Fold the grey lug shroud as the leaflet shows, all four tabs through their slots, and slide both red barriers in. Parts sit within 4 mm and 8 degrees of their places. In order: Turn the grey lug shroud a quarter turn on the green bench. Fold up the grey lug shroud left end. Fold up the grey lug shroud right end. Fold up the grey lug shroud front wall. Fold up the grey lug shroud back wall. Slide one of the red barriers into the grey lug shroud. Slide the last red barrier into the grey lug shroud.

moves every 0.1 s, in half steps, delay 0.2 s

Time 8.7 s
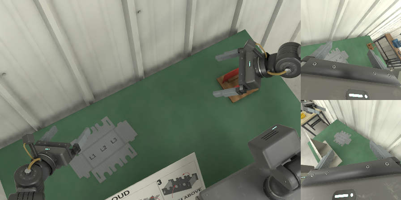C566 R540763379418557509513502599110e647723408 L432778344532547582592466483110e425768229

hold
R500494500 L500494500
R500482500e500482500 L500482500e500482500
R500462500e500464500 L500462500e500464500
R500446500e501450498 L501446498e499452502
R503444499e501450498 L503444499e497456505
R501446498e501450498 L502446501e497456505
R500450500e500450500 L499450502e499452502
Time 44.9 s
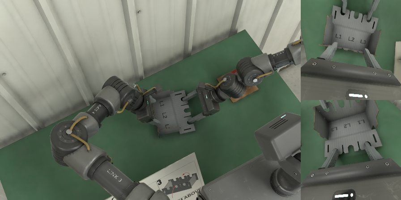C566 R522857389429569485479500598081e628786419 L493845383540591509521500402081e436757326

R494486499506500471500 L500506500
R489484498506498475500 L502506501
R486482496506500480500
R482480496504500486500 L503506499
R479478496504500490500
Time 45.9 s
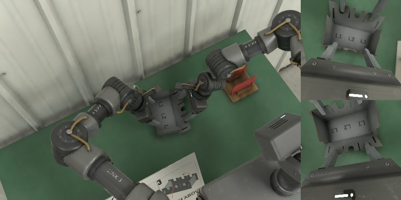C566 R517850388459591491479500598081e598766419 L492846383539592509521500402081e437758327

R469494493
R469498493
R471500494
R474504493
R475506494
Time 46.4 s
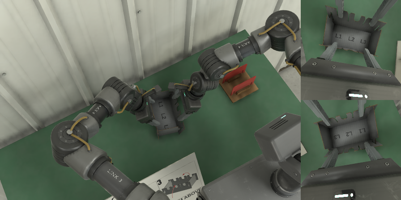C566 R512847387460591492479500598081e593764418 L492846383539592509521500402081e437758327

R480506494
R484508495
R488508497
hold
hold
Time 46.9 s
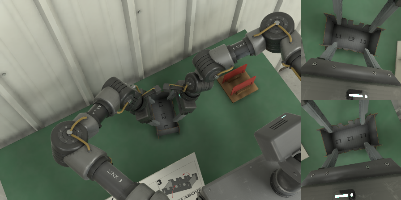C566 R508846386460591492479500598081e589764416 L492846383539591509522500402081e437758327

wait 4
R496504500500500500500 L503500499
R500500500500500500510 L500498500500500500510
R500500500500500500509 L500498500500500500509
hold
hold
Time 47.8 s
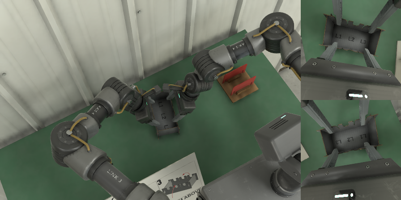C566 R508846386459591492479500598091e589764416 L492846383540591509522500402081e436758326

R503496499 L498496499
R515484502 L484484495
R531470510500500500494 L469470493501500498500
R556460523500496504500e566464527 L453464489503500488500
R577460539499492506492e599470534 L442466487505500477500e459496441
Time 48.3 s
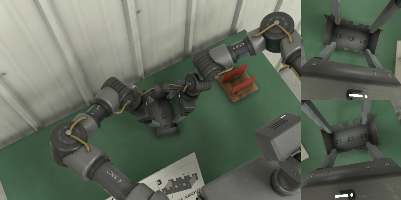C566 R509845387459591492479500598084e592762417 L490845382540591509522500402090e435756324

R594466554496488510500e628480533 L436474486507500467500e455510432
R600470562494486510492 L435478488508500460500e460516435
R603478565495486511500 L439488485509500459500e469524440
R602478566495486511492 L444488488507500462500e479526458
R601476565495486511500 L457488490506500471500e487518471
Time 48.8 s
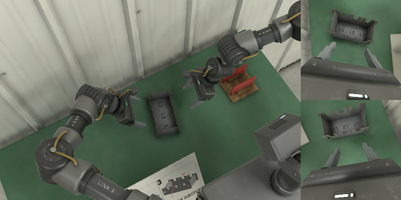C566 R528837397454588486472500596068e620758424 L477838379559580513522500402090e426758310

R603478565495486511492 L469492493506500480500
R601474565495486511500
R603476565495486511492 L494498499500500496500
R601476565495486511500
R599476564495486511494
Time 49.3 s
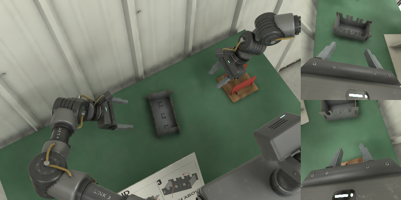C566 R552831413448583478461500592046e650756421 L468836377572567517522501402090e424761305

R587478557496488510500
R573482546496490507500
R553488533497492505500
R534492521498494503500
R517496511
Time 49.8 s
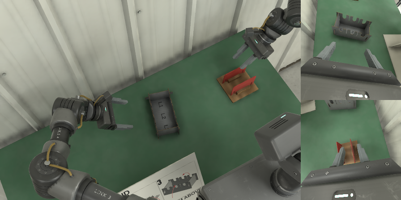C566 R573826426444577470452500588038e665754416 L468836377573567516522500402090e424761306

hold
hold
hold
hold
R493518493
R484538488500502500496
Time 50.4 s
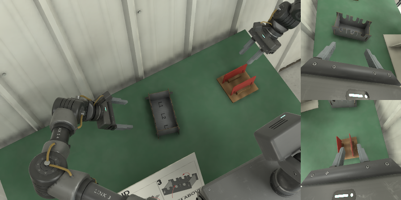C566 R576825428444577469451500587038e666753415 L468836377573567516522500402090e424761306

R477554483e482524506
R473560483498504499489e477524507
R473558483e476530508
R476554482500502500495e479530508
R478546486
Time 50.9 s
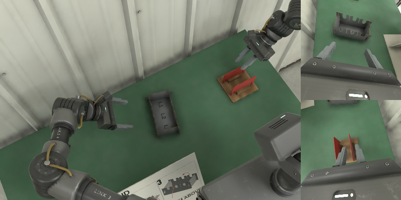C566 R572835425444577469452500588027e663757417 L468836377573567516522500402090e424761306

R483538489
R490524494
hold
hold
hold
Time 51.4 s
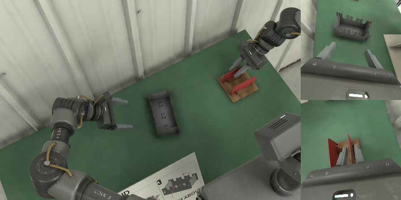C566 R568844423444577469452500588022e659763418 L468836377573567516522500402090e424761306

R500500500500500500478
hold
hold
hold
hold
hold
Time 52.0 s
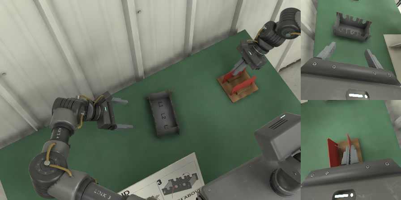C566 R568844423444577469452500588001e659763418 L468836377573567516522500402090e424761306

R500478500
R498454499
R495424497
R486410489
R459418472500504500500
R426440452500508500500
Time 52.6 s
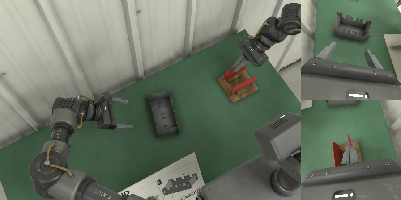C566 R567835422443577469452500588001e660760418 L468836377573567516522500402090e424761306

R406468439498510499500
R395480434500512500500e427496523
R396488433500512500500
R397492431499512502500
R399494432499512502500
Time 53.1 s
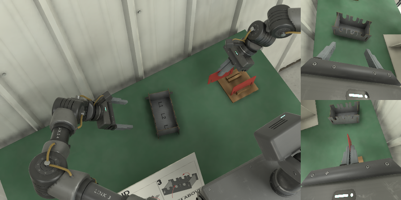C566 R548824410442577474459500591001e652756421 L468836377573567516522500402090e424761306

R398496434500512500500
R396498433502512501500
R398500434502512501500e382502500 L500500500
R397504431499512502500
R399506435500512500500
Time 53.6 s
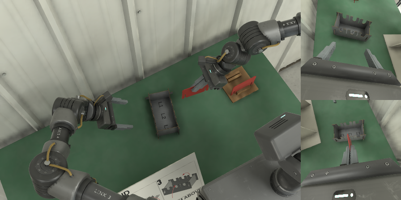C566 R522823393439577480469500595001e622758424 L468836377573567516522500402090e424761306

R403508437500512500500
R411514442502512501500
R437522458
R462526474
R485518490500502500500
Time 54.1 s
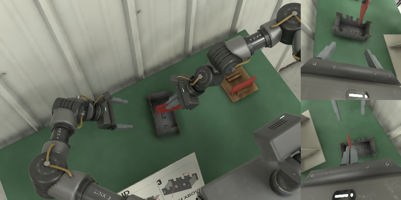C566 R500826379437577486477500597001e597761419 L468836377573567516522500402090e424761306

hold
hold
hold
hold
R501508503 Le503490502
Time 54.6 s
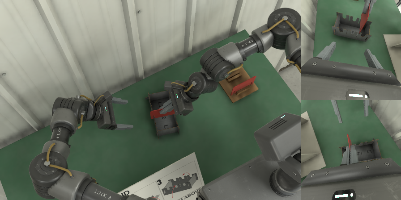C566 R498828377437577486478500598001e594762418 L468836377573567516522500402090e424761306

R502518504
R502526504
R502534501
R500536500499500502500
R500542500
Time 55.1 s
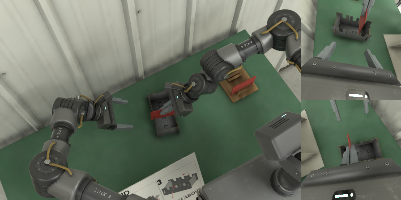C566 R498833378437577486478500598001e595765418 L469836377573567516522500402090e425760306

R500546500
R502548501
R501548498
R500538500
R500522500
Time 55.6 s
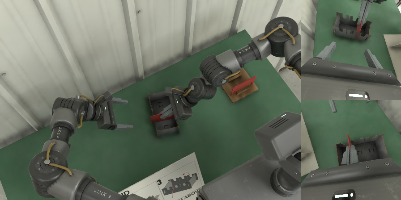C566 R498842378437576486478500598001e595772417 L468836377573567516522500402090e425760306

hold
hold
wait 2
R503504499501500498523
hold
hold
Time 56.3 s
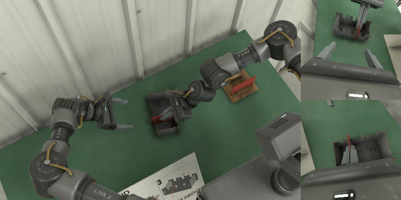C566 R498846378437576486478500598001e595776416 L468836377573567516522500402090e425760306

hold
hold
hold
R504488500
R512470503
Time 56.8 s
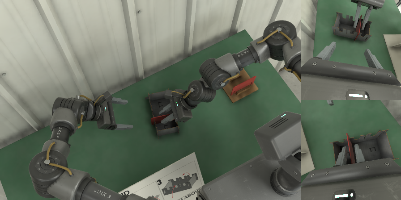C566 R498846378437577486478500598024e595776416 L468836377573567516522500402090e425760306

R530444509
R550426517499498502500
R573420527500494500503
R593430537500490500500e597434530
R605442544500490500500e613444523
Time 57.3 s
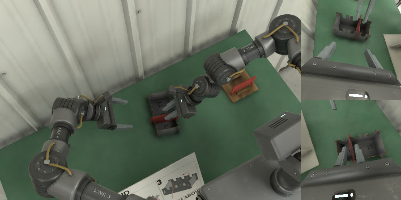C566 R505836380437576486478500597024e604767421 L468836377573567516522500402090e425760306

R611456548498488499500
R615462550498488499500
R615470550498488499500
R618476553500488500504
R619482551500488500500
